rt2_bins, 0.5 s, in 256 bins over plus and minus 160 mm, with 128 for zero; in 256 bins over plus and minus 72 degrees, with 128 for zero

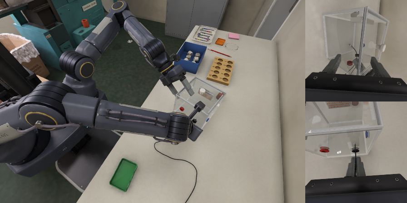R 591 268 58, 11 58 -81, 98 -19 0, 2. L 512 356 127, 76 -15 -63, 62 -12 78, 78. Camera 610 -50 596, -33 51 -79, 85 53 -1

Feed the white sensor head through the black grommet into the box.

0 130 136 129 128 128 128 200 128 128 128 128 128 128 82
